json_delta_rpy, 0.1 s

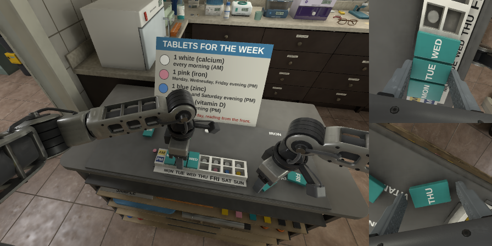R 373 -185 30, 0 0 -100, -65 76 0, 76. L 396 75 47, 0 0 -100, -100 -1 0, 55. Base. Camera 118 15 507, 67 13 -73, 18 -98 0

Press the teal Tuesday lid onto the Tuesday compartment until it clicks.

{"right": {"position": {"x": 0.3, "y": 0.1, "z": 0.0}, "rotation": {"roll": 0.2, "pitch": 0.0, "yaw": 0.0}, "grip": 0.32}, "left": {"grip": 0.69}}
